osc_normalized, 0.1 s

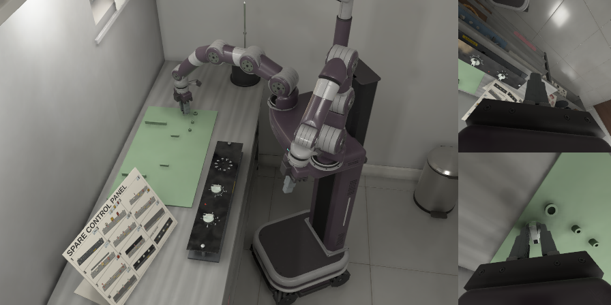R 407 -580 852, -1 1 -100, -28 96 1, 25. L 292 327 1146, 21 0 -98, 1 100 0, 0. Base. Camera 807 1234 2309, -23 -68 -69, -93 35 -3

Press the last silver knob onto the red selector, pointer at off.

[0.000, 0.000, 0.000, -0.004, -0.001, 0.000, 0.47, 0.000, 0.000, 0.000, 0.000, 0.000, 0.000, 1.00, 0.000, 0.000, 0.000]
